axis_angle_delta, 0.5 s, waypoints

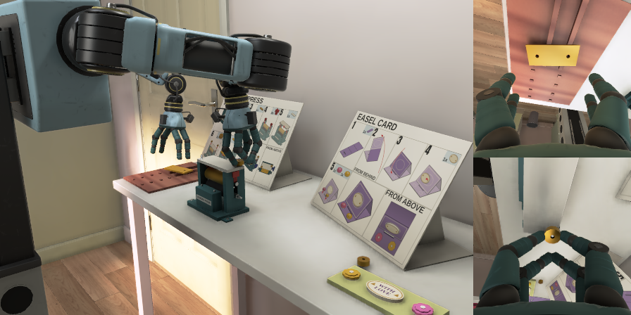R 462 -77 147, 3 -12 -99, 98 22 0, 18, tips 19 -16 130, 19 18 131, -19 5 127, -19 -5 127. L 466 326 86, -18 -4 -98, 24 -97 0, 109, tips 19 62 131, 19 -63 131, -19 -63 131, -19 63 131. Base. Camera -228 -994 479, 57 78 -27, 80 -60 -3

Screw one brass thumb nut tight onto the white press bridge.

right position: -0.6 0.0 0.1; rotation: -0.01 0.00 -1.00 22.6; gripper: 0.2; thumb: 0.0 3.0 -1.6; index: 0.0 -4.2 -2.9; middle: 0.0 -2.9 -2.2; ring: 0.0 2.9 -2.2
left position: 0.0 0.0 0.0; gripper: 10.9; thumb: 0.0 0.0 0.0; index: 0.0 0.0 0.0; middle: 0.0 0.1 0.0; ring: 0.0 0.0 0.0
